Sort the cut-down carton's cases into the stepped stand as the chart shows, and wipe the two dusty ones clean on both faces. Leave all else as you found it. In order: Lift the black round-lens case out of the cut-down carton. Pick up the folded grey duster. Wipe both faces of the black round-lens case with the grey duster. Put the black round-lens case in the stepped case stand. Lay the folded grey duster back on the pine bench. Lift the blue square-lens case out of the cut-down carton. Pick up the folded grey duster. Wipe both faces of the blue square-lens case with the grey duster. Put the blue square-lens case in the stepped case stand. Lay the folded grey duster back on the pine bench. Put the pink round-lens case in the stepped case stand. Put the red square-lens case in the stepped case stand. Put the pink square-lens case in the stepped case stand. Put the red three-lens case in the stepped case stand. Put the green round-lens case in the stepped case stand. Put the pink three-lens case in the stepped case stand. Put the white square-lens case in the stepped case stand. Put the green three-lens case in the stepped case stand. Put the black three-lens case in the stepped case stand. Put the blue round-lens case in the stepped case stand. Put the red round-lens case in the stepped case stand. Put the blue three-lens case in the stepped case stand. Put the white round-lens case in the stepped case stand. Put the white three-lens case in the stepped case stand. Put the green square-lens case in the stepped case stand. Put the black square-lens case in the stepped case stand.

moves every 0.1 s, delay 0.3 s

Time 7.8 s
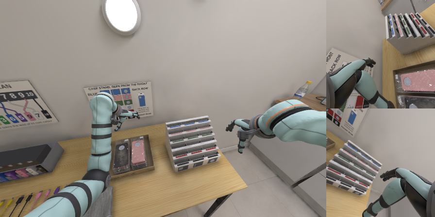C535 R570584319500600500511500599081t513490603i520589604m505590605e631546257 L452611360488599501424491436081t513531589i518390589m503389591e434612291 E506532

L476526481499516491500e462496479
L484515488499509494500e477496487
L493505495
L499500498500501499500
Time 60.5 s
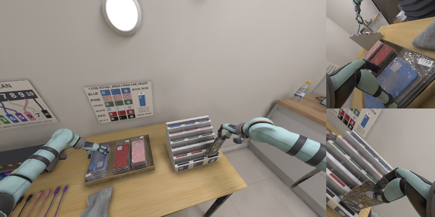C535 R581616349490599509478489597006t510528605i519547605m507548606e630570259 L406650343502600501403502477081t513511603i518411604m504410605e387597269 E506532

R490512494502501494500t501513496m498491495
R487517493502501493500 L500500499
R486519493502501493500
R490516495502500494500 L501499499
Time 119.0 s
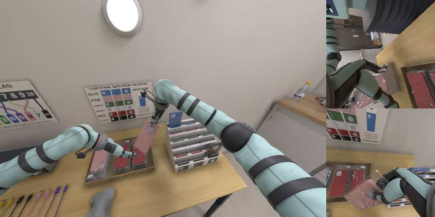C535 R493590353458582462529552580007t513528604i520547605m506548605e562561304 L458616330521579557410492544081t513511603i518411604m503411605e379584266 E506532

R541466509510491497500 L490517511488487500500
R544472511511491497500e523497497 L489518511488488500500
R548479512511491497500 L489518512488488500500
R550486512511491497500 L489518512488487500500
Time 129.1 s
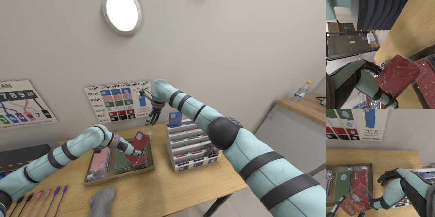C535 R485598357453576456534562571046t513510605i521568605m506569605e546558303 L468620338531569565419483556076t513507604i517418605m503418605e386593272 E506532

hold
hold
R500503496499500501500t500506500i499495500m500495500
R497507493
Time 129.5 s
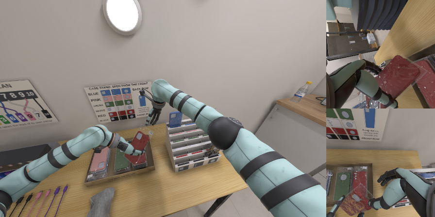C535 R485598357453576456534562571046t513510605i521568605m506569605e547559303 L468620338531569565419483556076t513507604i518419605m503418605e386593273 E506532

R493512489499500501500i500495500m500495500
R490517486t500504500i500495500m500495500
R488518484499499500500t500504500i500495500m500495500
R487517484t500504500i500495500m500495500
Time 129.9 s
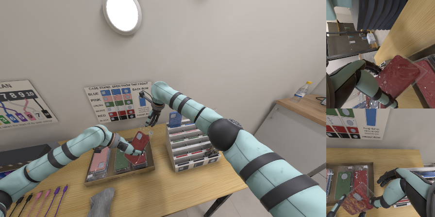C535 R484602355452575455533563570036t513515605i520564605m506564605e547561302 L468620338531569565419483556076t513507604i518419605m503418605e386593273 E506532

R490513487t499504500i500495500m500495500
R494507491t499504500i500495500m500495500
R499502495t500505500i500495500m500495500
R501500498t500505500i500495500m500495500
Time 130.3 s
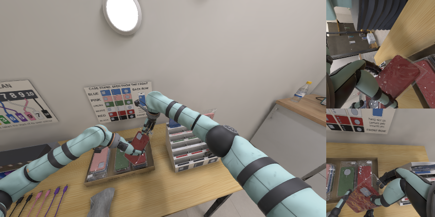C535 R478609350453575453533564569027t513519605i520558605m506559605e546566302 L468620338531569565419483556076t513507604i518419605m503418605e386593273 E506532

Rt500505500i500495500m500495500
R501498498t500505500i500495500m500495500
Rt500505500i500495500m500495500
Rt500505500i500495500m500495500
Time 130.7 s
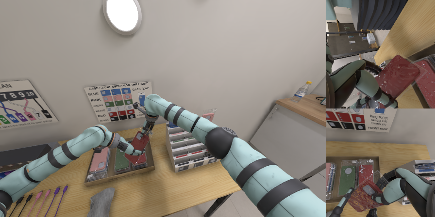C535 R477611349452575453533564569014t513525605i520552605m506552605e546567301 L468620338531569565419483556076t513507604i518419605m503418605e386593273 E506532

Rt500502500i500499500m500499500
Rt500507498i499498499m500498499
Rt501512496i499496498m499496498
Rt501514495i499494498m499494497
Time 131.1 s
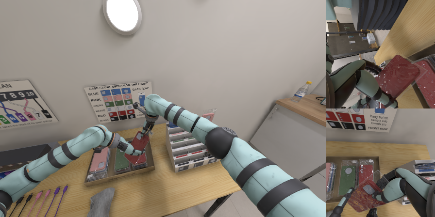C535 R477611348452575453533564569009t513527605i520548606m506548606e546567301 L468620338531569565419483556076t513507604i518419605m503418605e387593273 E506532

Lt500491502i500506501m500502500
Rt501513496i498492498m500493497 Lt500497501i500502500m500501500
Ri498492497 Lt500501500i500499500m500499500
Lt500501500i500499500m500498500
Lt500501500i500498500m500498500
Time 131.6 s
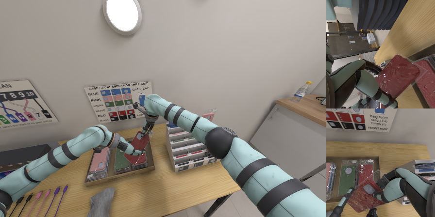C535 R477611348452575453533564569007t513529605i520548606m505548606e546567301 L468620338531569565419483556076t512507604i518418605m503418605e387593273 E506532

Lt500502499i500498500m500497500
Lt500504499i500494499m500494500
Lt500502499
hold
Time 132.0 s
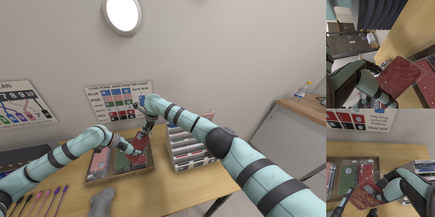C535 R477611348452575453533564569007t512528605i520547605m506547605e546567301 L468620338531569565419483556080t512509604i518416605m503416605e387593273 E506532

hold
hold
hold
Ri499494498
hold
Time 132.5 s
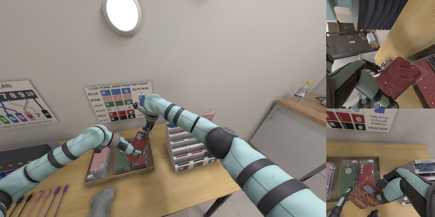C535 R477611348452575453533564569007t512528605i520547605m506547605e546567301 L468620338531569565419483556081t512511603i518411604m503410605e387593273 E506532

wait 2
L501498498
L499494495
L496491491
R504497498502499500500 L488490488497497500500
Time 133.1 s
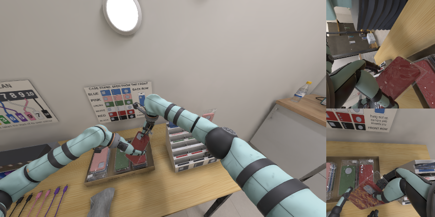C535 R477611348452575453533564569007t512528605i520547605m506547605e546567301 L468620338531569565419483556081t512511603i518411604m503410605e386593273 E506532

R508496497504497498500t502515495 L480491489494494500500
R514494496507494496500 L475501495491491500500
R520491494509491495500 L473510502488488500500
R524490494511489494500 L473513506488487500500
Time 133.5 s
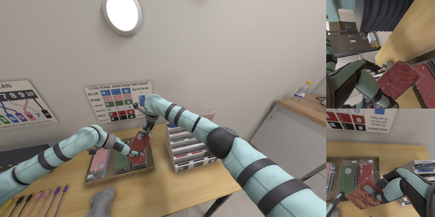C535 R479610348455577455532561572007t512528605i520547605m506547605e549568302 L462617333528572564416486553081t512511603i518411604m503410605e382588268 E506532

R526490494512488493500e526503501 L472514506488487500500
R526490493512488493500 L471514506487487500500
R526490493512488493500 L471514506487487500500
R526490493512488493500 L471515506488487500500
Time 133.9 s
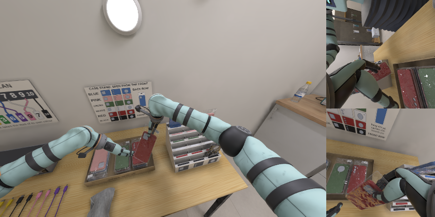C535 R489607346468587463525545586006t513528605i520547605m506547605e560568303 L449623335517583554408495538081t512511603i518411604m503410605e378585264 E506532

R526489493512488493500 L471515506488487500500
R526490493512488493500 L471514506488487500500
R526491493512488492500 L472514506488487500500
R526491493512488492500 L471514506488487500500
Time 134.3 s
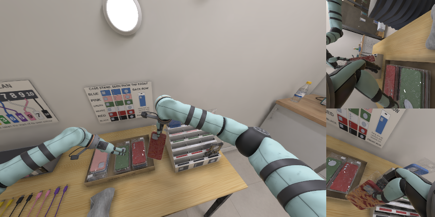C535 R499604345482595475514528595006t513528605i520547605m506547605e570568303 L437630338510591541402501522081t512511603i518411604m503410605e377583263 E506532

R526490493513488493500 L471514507488487500500
R526491492513488493500 L471515506487487500500
R526491492512488493500 L472514506488487500500
R525492493511489493500 L474513506489488501500
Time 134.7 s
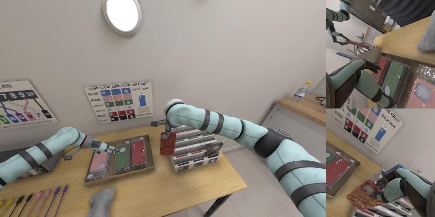C535 R512600342497600495496505600006t513528605i520547605m506547605e585568300 L422638341504598522400504499081t512511603i518411604m503410605e378583265 E506532

R522493494510490493500 L477511505490489501500
R516494495507493495500 L483508503493492501500
R510496496504496497500 L490504502496495500500
R505498498 L495501500
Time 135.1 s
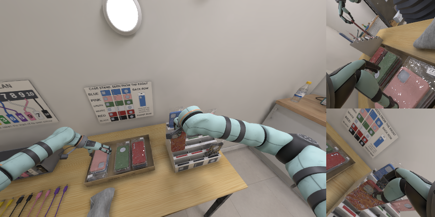C535 R522597340507599513478489597006t513528605i520547605m506547605e597568295 L410645343502600504402503480081t512511603i518411604m503410605e380584269 E506532

L499499499
hold
hold
R501502498 L501498499500500501500
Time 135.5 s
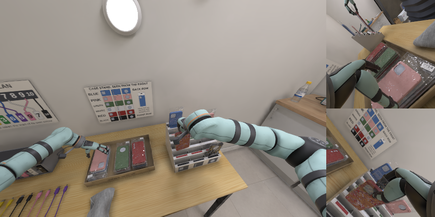C535 R525597340509598517474486596006t513528605i520547605m506547605e599568293 L407647344502600501403502475081t512511603i518411604m503410605e381585270 E506532

R500506498499501500500 L501499499t500502499i500498499m500498499
R500513499 L501501499
R500519500499501500500 L501503499t500501500
R500519502 L501504499
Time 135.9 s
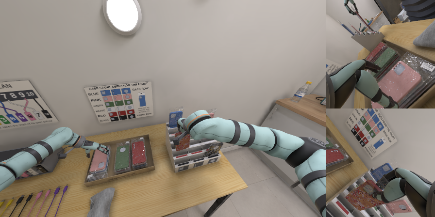C535 R525598340510598516475487596006t513528605i520547605m506547605e599569293 L407647344502600501403502475081t512511603i518410604m503410605e381585270 E506532

R501515503500502500500 L500505498
R500509503500504500500 L500505498
R499504504500505500500 L501505499
R499502503 L501504499
